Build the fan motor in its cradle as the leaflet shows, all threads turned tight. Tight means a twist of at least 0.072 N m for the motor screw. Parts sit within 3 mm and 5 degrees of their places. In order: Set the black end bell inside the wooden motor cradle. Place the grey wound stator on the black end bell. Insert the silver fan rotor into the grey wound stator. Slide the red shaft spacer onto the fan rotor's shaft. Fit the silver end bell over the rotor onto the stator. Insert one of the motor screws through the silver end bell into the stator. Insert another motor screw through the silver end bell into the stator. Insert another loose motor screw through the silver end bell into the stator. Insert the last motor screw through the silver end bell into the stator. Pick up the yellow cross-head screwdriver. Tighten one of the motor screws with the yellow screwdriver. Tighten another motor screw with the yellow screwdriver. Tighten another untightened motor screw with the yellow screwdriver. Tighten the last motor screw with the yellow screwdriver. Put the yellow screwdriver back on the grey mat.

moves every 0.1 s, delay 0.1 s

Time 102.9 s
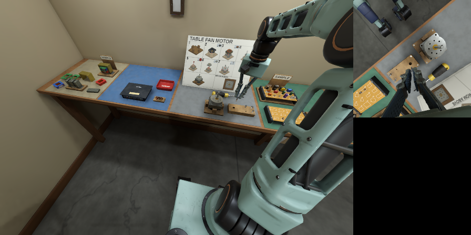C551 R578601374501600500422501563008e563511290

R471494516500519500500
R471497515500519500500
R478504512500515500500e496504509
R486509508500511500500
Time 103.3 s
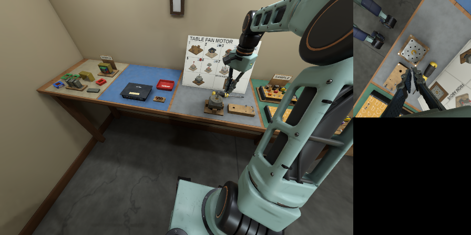C551 R567600380501600500441501581008e559512295

R494509504
R498507501
R500505500
R500503500
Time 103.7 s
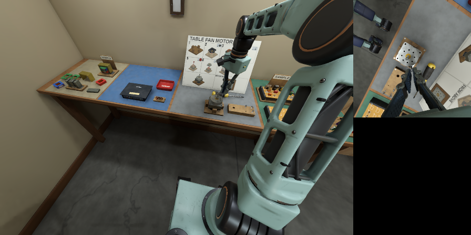C551 R565603381501600500445501584008e559513296

R500502500
hold
R500501500
hold
hold
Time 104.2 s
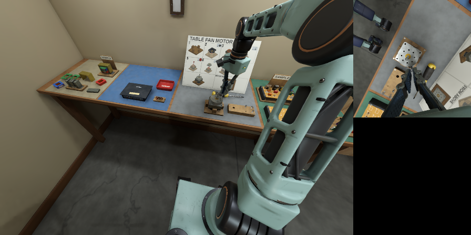C551 R565604381501600500445501584008e559513296

hold
R500501499501501500500
R500502499
R500502499
R500502500
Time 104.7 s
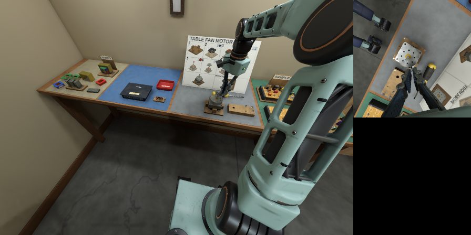C551 R565604381501600501446500584008e559513296

R500503500
R500504500
R500505500
R500504500
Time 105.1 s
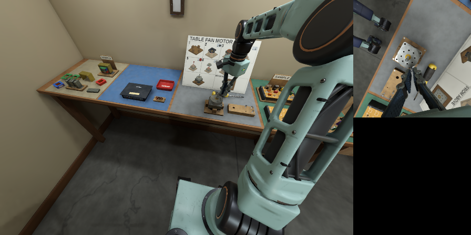C551 R565606381501600501446500584008e559513296

R500503500
hold
hold
hold
R500505500
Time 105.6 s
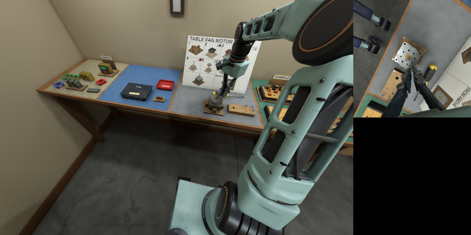C551 R565607381501600501446500584008e559513296

R500510500
R500509500
R500505500
R500503500
